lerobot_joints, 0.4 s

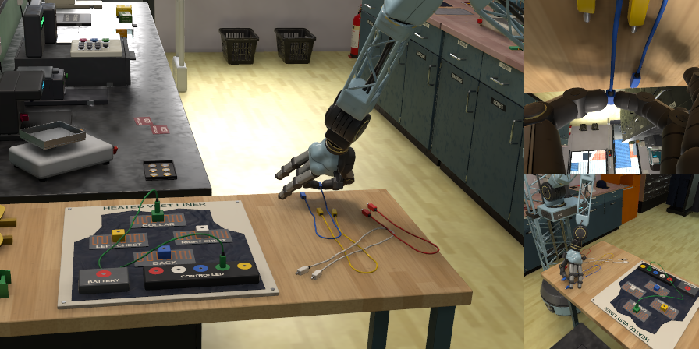R joints -5 50 -30 117 -60 11 50, 599 -353 898, 4 -56 -83, 99 -5 8, 6, tips 0 -17 157, 30 98 175, 0 13 160, -30 101 174. Torso joints 590. Base. Camera 1180 1562 1701, -20 -91 -36, -98 20 4
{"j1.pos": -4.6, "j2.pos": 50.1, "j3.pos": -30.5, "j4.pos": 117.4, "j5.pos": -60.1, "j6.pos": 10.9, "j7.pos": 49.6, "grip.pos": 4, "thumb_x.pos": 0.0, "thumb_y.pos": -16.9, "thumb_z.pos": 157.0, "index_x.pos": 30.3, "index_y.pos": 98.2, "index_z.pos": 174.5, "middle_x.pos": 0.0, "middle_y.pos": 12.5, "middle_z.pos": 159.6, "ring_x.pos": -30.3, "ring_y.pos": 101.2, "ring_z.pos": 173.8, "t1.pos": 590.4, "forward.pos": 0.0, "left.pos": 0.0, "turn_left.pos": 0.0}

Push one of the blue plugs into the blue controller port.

{"j1.pos": -3.6, "j2.pos": 48.3, "j3.pos": -29.2, "j4.pos": 117.6, "j5.pos": -59.5, "j6.pos": 12.3, "j7.pos": 48.2, "grip.pos": 0, "thumb_x.pos": 0.0, "thumb_y.pos": -11.5, "thumb_z.pos": 154.5, "index_x.pos": 30.3, "index_y.pos": 95.0, "index_z.pos": 175.9, "middle_x.pos": 0.0, "middle_y.pos": 4.2, "middle_z.pos": 155.1, "ring_x.pos": -30.3, "ring_y.pos": 98.8, "ring_z.pos": 175.1, "t1.pos": 590.7, "forward.pos": 0.0, "left.pos": 0.0, "turn_left.pos": 0.0}
